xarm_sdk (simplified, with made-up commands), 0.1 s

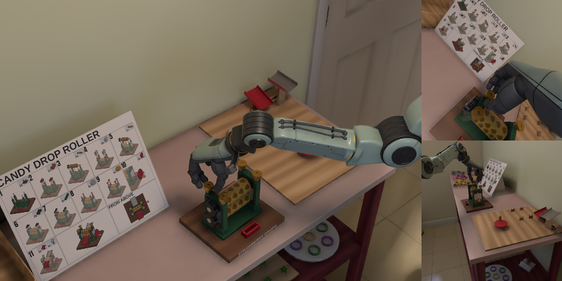R 604 441 174, 0 -1 -100, 99 15 0, 25, tips 18 34 149, 31 78 150, 7 78 149, -13 51 70. Base. Camera -197 1321 1358, 51 -56 -66, -74 -67 0
arm.set_servo_cartesian([604.3, 440.7, 173.6, 180.0, 0.3, 98.6])
arm.set_gripper_position(185)
arm.move_thumb(18.4, 33.8, 148.7)
arm.move_index(31.0, 78.2, 150.0)
arm.move_middle(7.2, 77.8, 149.0)
arm.move_ring(-13.4, 50.5, 70.0)
base.move(0.0, 0.0, 0.0)

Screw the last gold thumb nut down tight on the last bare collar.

arm.set_servo_cartesian([604.9, 440.2, 172.4, 180.2, -0.1, 114.6])
arm.set_gripper_position(195)
arm.move_thumb(19.5, 33.2, 148.7)
arm.move_index(31.0, 79.2, 150.0)
arm.move_middle(8.2, 79.0, 150.0)
arm.move_ring(-13.4, 48.5, 78.0)
